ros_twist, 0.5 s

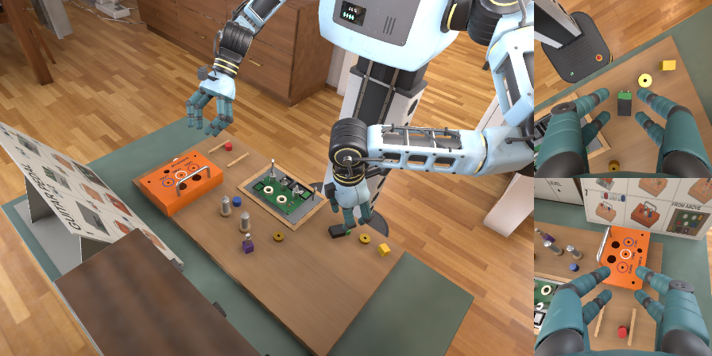R 464 -193 155, 63 13 -77, 21 -98 0, 31, tips 19 -24 131, 19 24 131, -19 24 131, -19 -24 131. L 381 195 83, -21 11 -97, 49 87 -1, 35, tips 19 26 131, 19 -26 131, -19 -26 131, -19 25 131. Base. Camera 875 367 665, -54 -46 -71, -68 73 5

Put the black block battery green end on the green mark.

right_twist: {linear: {x: 0.000, y: 0.000, z: 0.000}, angular: {x: 0.00, y: 0.00, z: 0.00}}
right_gripper: {position: 0.032}
right_thumb: {thumb_x: 0.000, thumb_y: 0.000, thumb_z: 0.000}
right_index: {index_x: 0.000, index_y: 0.000, index_z: 0.000}
right_middle: {middle_x: 0.000, middle_y: 0.000, middle_z: 0.000}
right_ring: {ring_x: 0.000, ring_y: 0.000, ring_z: 0.000}
left_twist: {linear: {x: -0.001, y: -0.002, z: -0.011}, angular: {x: 0.00, y: 0.00, z: 0.00}}
left_gripper: {position: 0.036}
left_thumb: {thumb_x: 0.000, thumb_y: 0.000, thumb_z: 0.000}
left_index: {index_x: 0.000, index_y: 0.000, index_z: 0.000}
left_middle: {middle_x: 0.000, middle_y: 0.000, middle_z: 0.000}
left_ring: {ring_x: 0.000, ring_y: 0.000, ring_z: 0.000}
cmd_vel: {linear: {x: 0.000, y: 0.000}, angular: {z: 0.000}}
